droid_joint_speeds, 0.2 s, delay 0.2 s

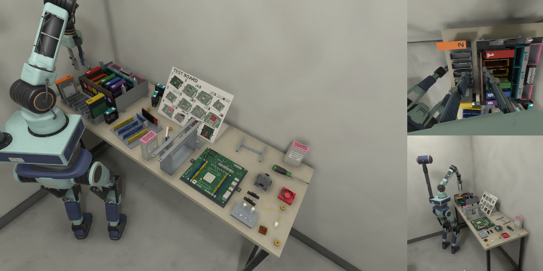R joints 28 39 49 98 -34 59 -35, 536 57 249, 1 0 -100, 92 -39 0, 41. Torso joints 406. Base. Camera -658 -559 1009, 68 -8 -73, -1 -99 11

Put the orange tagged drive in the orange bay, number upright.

[-0.12, 0.19, 0.28, -0.01, -0.28, 0.12, -1.22, 0.71, 0.000, 0.000, 0.000, 0.00]
